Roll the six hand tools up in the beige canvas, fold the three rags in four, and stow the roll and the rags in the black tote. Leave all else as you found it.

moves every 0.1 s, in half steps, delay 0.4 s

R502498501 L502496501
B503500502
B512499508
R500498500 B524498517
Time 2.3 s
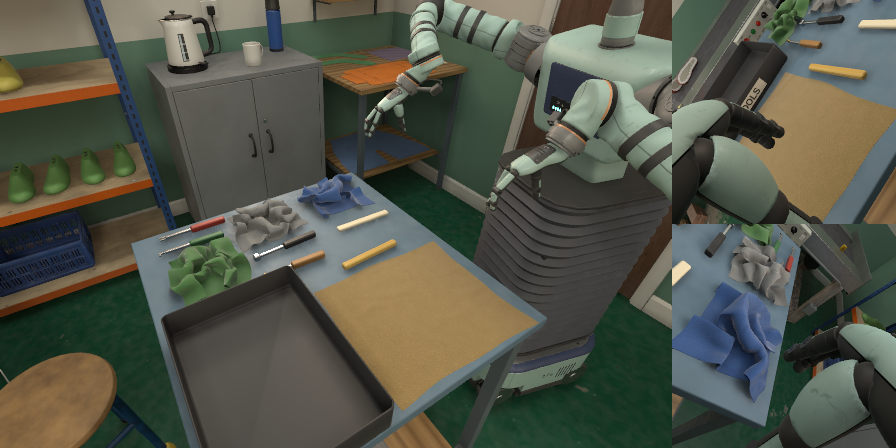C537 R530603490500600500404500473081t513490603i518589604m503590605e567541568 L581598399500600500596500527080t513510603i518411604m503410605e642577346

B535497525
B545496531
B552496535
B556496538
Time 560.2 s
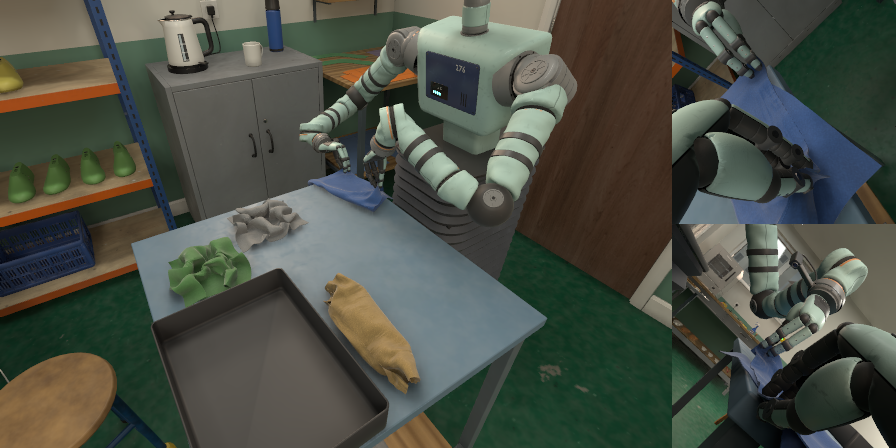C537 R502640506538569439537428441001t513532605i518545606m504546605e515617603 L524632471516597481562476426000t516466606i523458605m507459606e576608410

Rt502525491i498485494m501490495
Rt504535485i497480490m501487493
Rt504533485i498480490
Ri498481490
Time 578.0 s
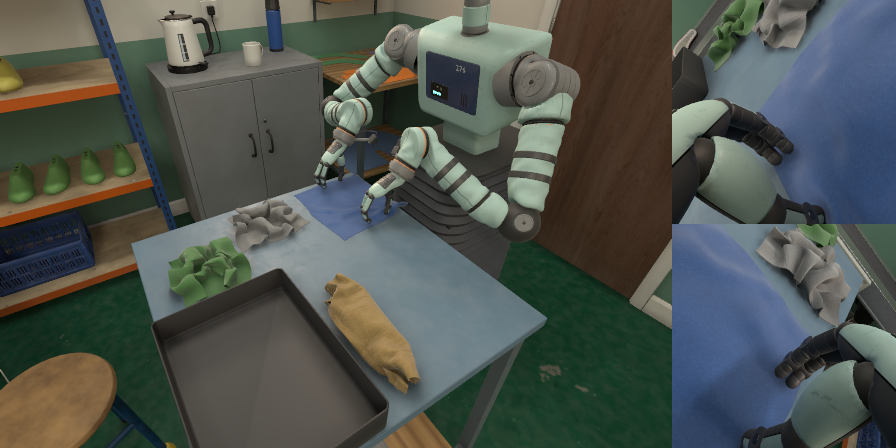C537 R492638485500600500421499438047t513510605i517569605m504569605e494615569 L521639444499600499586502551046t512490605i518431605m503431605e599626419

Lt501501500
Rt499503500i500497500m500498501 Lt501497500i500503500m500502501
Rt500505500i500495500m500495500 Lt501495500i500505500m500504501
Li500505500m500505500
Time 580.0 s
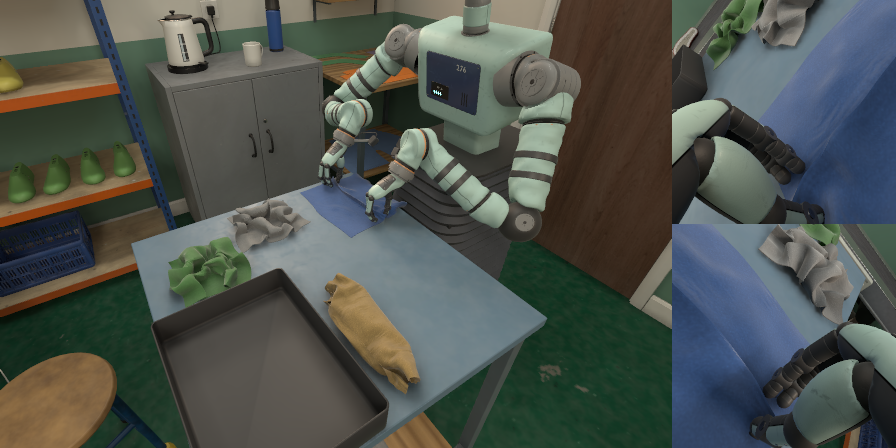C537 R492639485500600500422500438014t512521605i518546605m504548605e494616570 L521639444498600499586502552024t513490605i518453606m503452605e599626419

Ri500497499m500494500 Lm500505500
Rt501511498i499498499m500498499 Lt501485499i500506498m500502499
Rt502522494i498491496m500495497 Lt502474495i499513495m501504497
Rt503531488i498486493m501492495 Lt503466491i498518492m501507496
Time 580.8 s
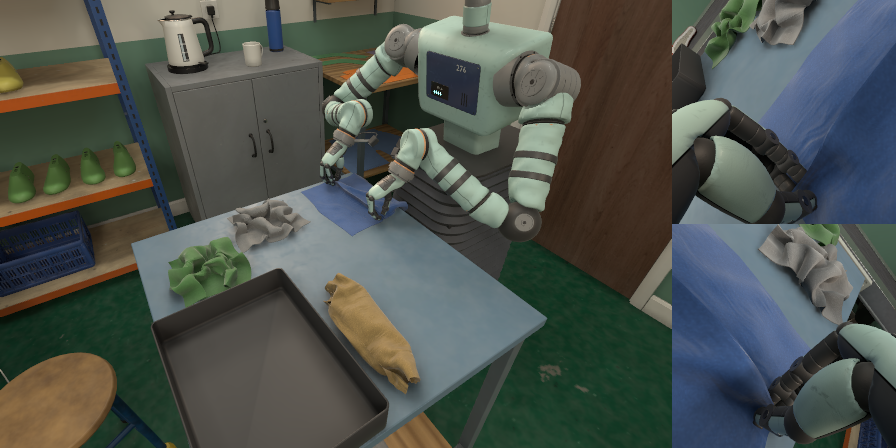C537 R492639485500600500422499438000t513527605i516539604m503539605e494616570 L522640444499600499586501552000t513475603i518463603m504463603e599626419

Lt502476491i498515492
hold
Lt503475490
hold
hold
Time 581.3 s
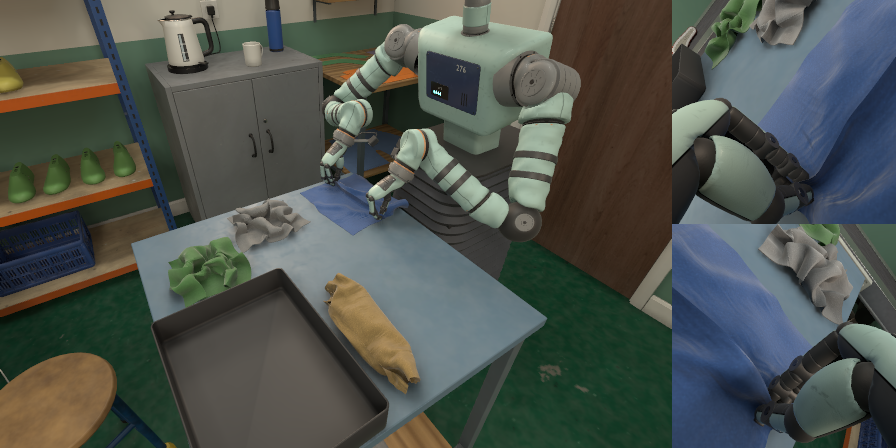C537 R492639485500600500422499438000t514528605i517539604m506540605e494616570 L521640444499600499586501552000t513474603i517464603m503465603e599626419

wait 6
L501500498
R500500500
hold
L502498501
hold
hold
R500492500500502500500 L498492499500502500500
R498484499 L498482496
R495472497 L494470494500502500500
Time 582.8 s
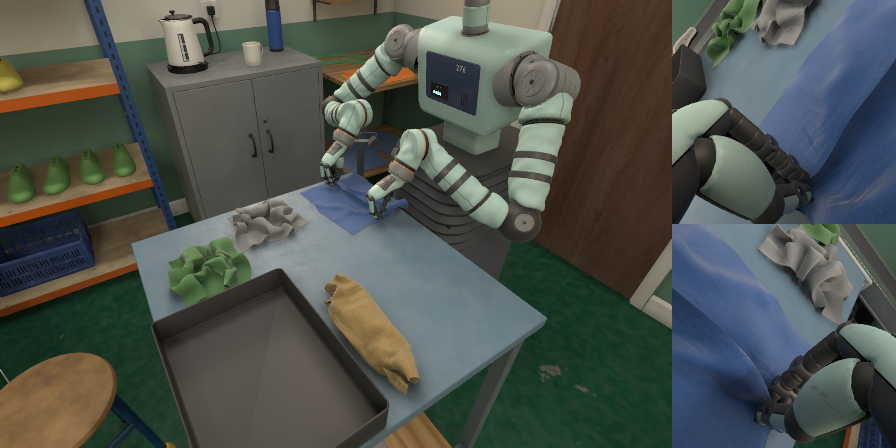C537 R492639485500600500422499438000t514529605i517539604m506540605e494616570 L521640444499600499586501552000t513474604i517464603m503465603e599626419

R493462496500502500500 L492462495500504500500
R492456495500504500500 L488456493500504500500
R490454494 L488454490500504500500e467486493
R486454491501502503500 L484454488500504500500
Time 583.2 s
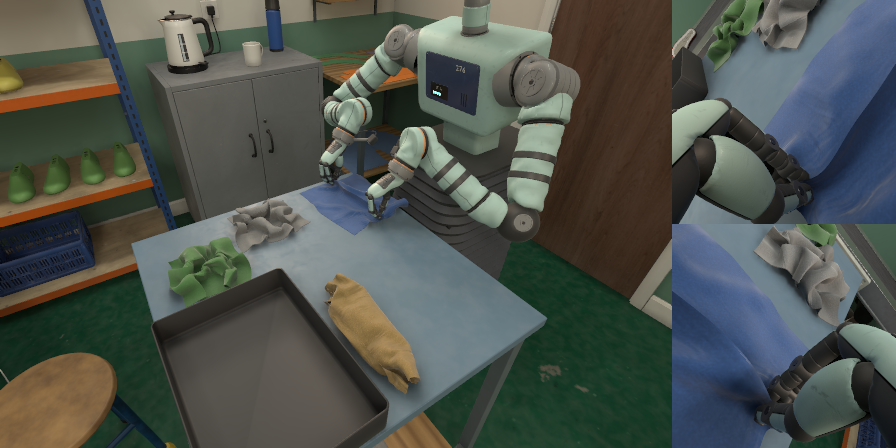C537 R492637484500600500421500439000t514529605i517539604m506540605e494615569 L521637443499600499586501551000t513474604i517464603m503465603e599626419

R483456489 L480456487t503475490
R481458486499502502500 L478458486499502502500
R478460486496502502500 L476460485498502503500
R476462485497500505500 L473460483497500505500
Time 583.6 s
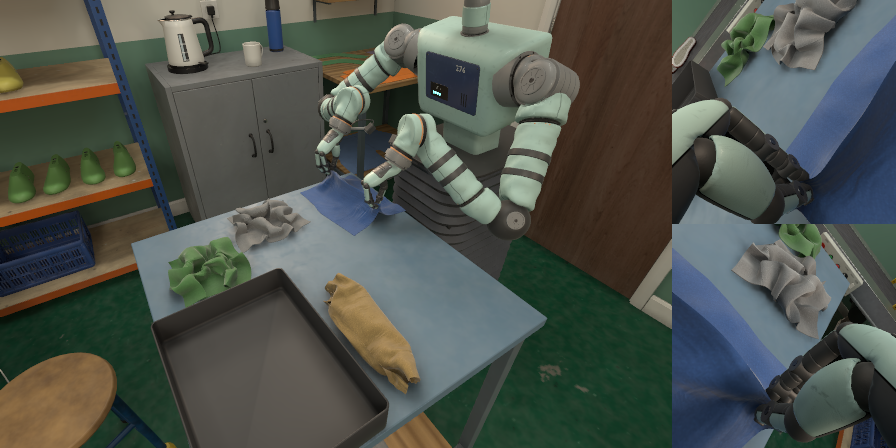C537 R489628483500600500420500440000t514529605i517539604m506540605e491613565 L518628441499600500588501548000t513474603i517464603m503465603e593624419

R475462484497500505500 L471462482497500505500
R473464483497500505500 L471464482497500505500
R475464484497500505500 L473464483497500505500
R476468485 L475468484497500505500
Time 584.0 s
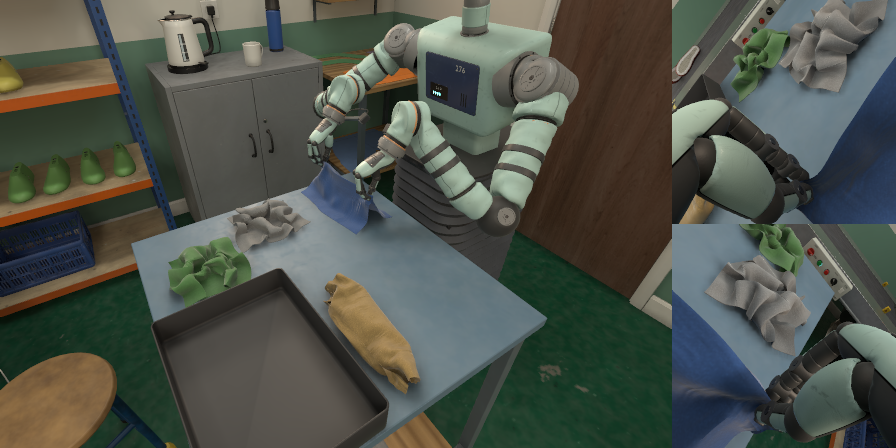C537 R484619480498600498419497441000t514529605i517539604m506540605e487609560 L512620437498600499588502547000t513473604i517463604m503465603e585621417

R480472487498500503500 L478470486497500505500
R486476491 L485476490
R493482493498500503500 L492484495499500502500
L497492498
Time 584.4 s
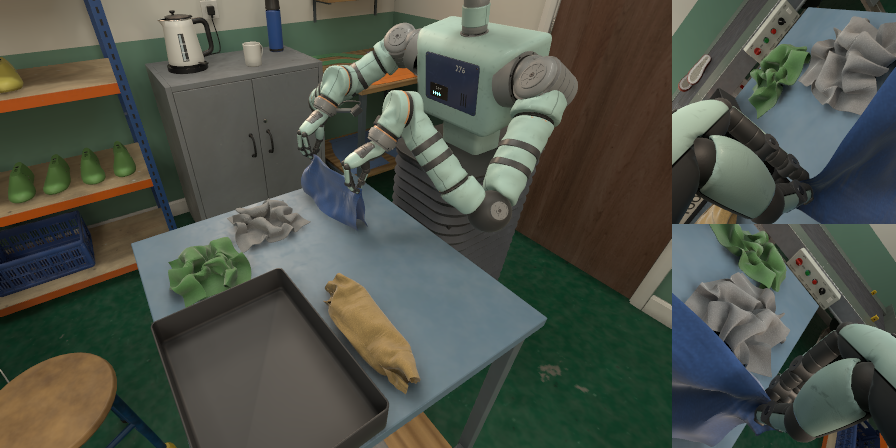C537 R477611475494600497419493441000t514529605i517539604m506540605e483603556 L504612432494600496588507547000t513473604i517463604m503465603e578615415

hold
L502496501
hold
hold
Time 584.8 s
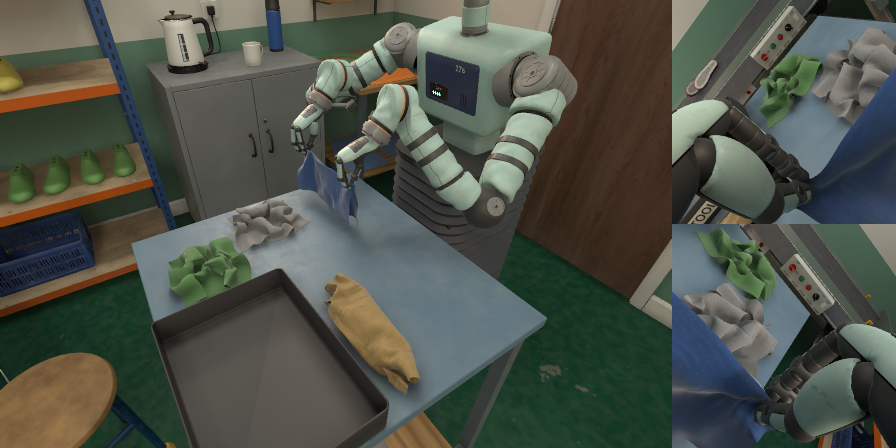C537 R474608474493600495420491441000t514529605i517539604m506540605e483601554 L501608431493600496588508547000t513473604i517463604m503465603e576613414

R502496501
R501496503
hold
hold
